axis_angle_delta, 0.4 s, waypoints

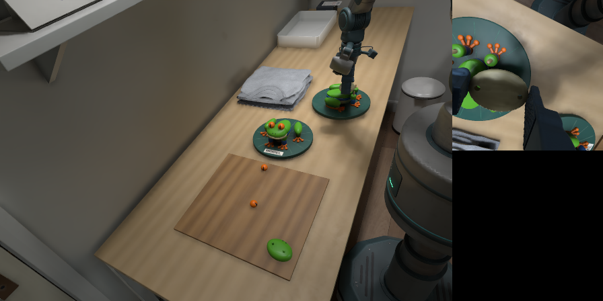R 325 -324 126, 1 14 -99, 7 99 14, 72. Base. Camera 302 673 748, 38 -65 -66, -92 -35 -18

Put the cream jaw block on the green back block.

position: -2.8 -4.8 -1.8; rotation: -0.83 0.52 0.18 0.6; gripper: 6.8
base: 0.0 0.0 0.0
